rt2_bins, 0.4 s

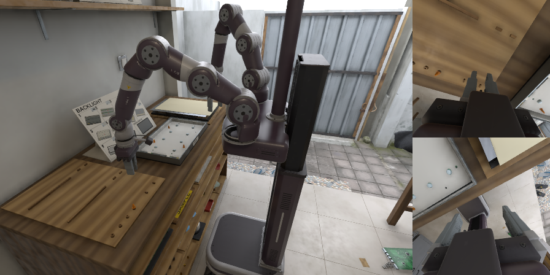R 295 -305 152, 0 2 -100, -31 -95 -2, 94. L 474 296 89, 1 -1 -100, 21 -98 1, 22. Base. Camera -40 866 637, 28 -82 -50, -95 -31 -1

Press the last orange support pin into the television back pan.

0 119 79 128 128 128 108 0 89 187 123 128 128 101 196 128 128 128
